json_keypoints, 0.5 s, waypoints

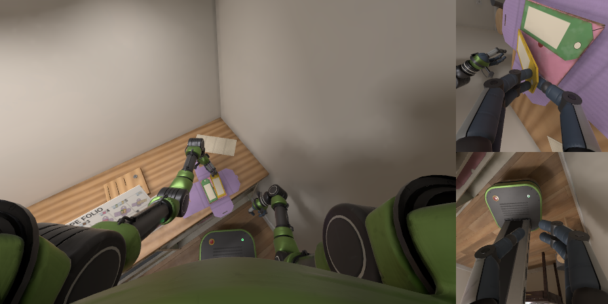R 268 -191 783, -24 6 -97, 1 -100 -6, 22, tips 0 -20 146, 12 19 147, -12 19 147. L 500 65 893, -54 -48 -69, 51 46 -73, 0, tips 0 10 145, 12 -7 146, -12 -8 146. Base. Camera 103 -4 1776, 53 -3 -85, -6 -100 0
{"right": {"points": [297.6, -197.7, 899.4, 268.2, -169.6, 784.5, 268.6, -211.9, 781.9], "thumb": [0.0, -20.1, 145.9], "index": [11.5, 19.2, 146.8], "middle": [-11.5, 19.4, 147.2]}, "left": {"points": [565.0, 123.1, 975.5, 505.2, 69.8, 885.6, 494.8, 60.4, 900.3], "thumb": [0.0, 9.7, 145.1], "index": [11.5, -7.4, 145.9], "middle": [-11.5, -7.9, 146.1]}, "base": [0.0, 0.0, 0.000]}

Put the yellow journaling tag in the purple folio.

{"right": {"points": [297.5, -197.7, 899.4, 268.1, -169.5, 784.6, 268.5, -212.1, 781.9], "thumb": [0.0, -20.4, 145.9], "index": [11.5, 19.5, 146.8], "middle": [-11.5, 19.5, 147.1]}, "left": {"points": [566.2, 124.4, 949.7, 513.3, 77.1, 852.3, 502.1, 67.0, 865.4], "thumb": [0.0, 3.4, 142.2], "index": [11.5, -4.9, 145.1], "middle": [-11.5, -5.2, 144.8]}}
